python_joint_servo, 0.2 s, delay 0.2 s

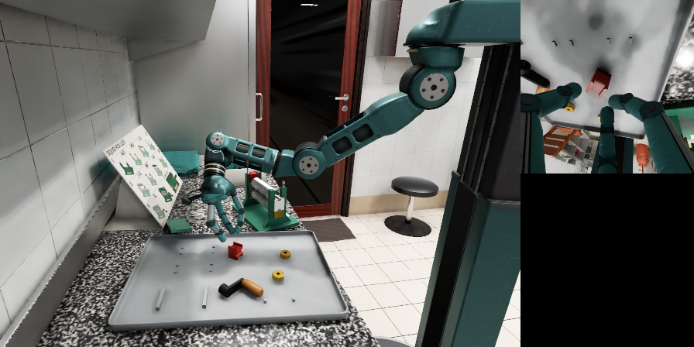R joints -2 47 57 47 -103 133, 551 115 915, -39 14 -91, -34 -94 0, 28, tips 0 -46 152, 9 5 152, -9 5 153. Torso joints 667. Base. Camera 334 875 1358, 17 -93 -33, -98 -18 1
arm.servo_j([-0.031, 0.822, 0.997, 0.818, -1.798, 2.313])
arm.gripper.move(0.028)
arm.move_thumb(0.000, -0.046, 0.152)
arm.move_index(0.009, 0.005, 0.152)
arm.move_middle(-0.009, 0.005, 0.153)
torso.move(0.667)
base.move(0.000, 0.000, 0.000)

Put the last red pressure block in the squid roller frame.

arm.servo_j([-0.033, 0.788, 1.012, 0.815, -1.783, 2.293])
